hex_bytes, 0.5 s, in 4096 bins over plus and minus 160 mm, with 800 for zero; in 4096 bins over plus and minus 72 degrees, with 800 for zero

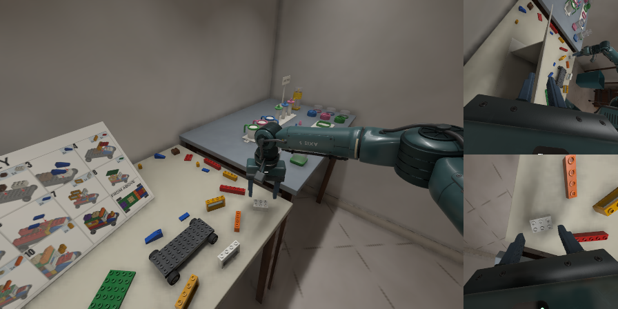R 100 428 445, 1 100 1, -99 1 13, 66. L -544 188 339, 63 66 41, 77 -49 -40, 26. Base. Camera 489, 0 53 85, 100 0 0

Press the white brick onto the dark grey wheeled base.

84F8259FD80080080E656800800800800800800C3C800800800
